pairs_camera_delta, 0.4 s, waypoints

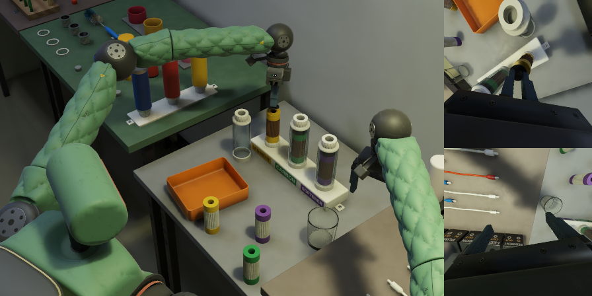R 370 117 1486, 2 76 65, -81 -37 45, 110. L 166 -148 1987, -4 90 43, 22 -41 88, 15. Camera 1292, -2 -76 -65

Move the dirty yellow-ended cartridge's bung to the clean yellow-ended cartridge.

R: position x=-2 y=+0 z=-3 rotation rx=+0.1 ry=+0.0 rz=+0.0 | L: position x=-39 y=+35 z=-64 rotation rx=+11.8 ry=+7.2 rz=+1.0 grip=-8
